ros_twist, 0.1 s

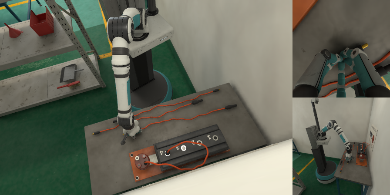R 534 -342 812, 0 0 -100, -95 31 0, 6, tips 0 -6 140, 11 -8 144, 10 10 144, -7 10 143, -14 -6 144. Base. Camera 853 -335 1828, -42 16 -89, 52 85 -9

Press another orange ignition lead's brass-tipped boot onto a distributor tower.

twist: {linear: {x: 0.007, y: -0.010, z: 0.143}, angular: {x: 0.10, y: -0.20, z: -0.23}}
gripper: {position: 0.018}
thumb: {thumb_x: 0.000, thumb_y: 0.000, thumb_z: 0.000}
index: {index_x: 0.000, index_y: 0.000, index_z: 0.000}
middle: {middle_x: 0.000, middle_y: 0.000, middle_z: 0.000}
ring: {ring_x: 0.000, ring_y: 0.000, ring_z: 0.000}
little: {little_x: 0.000, little_y: 0.000, little_z: 0.000}
cmd_vel: {linear: {x: 0.000, y: 0.000}, angular: {z: 0.00}}
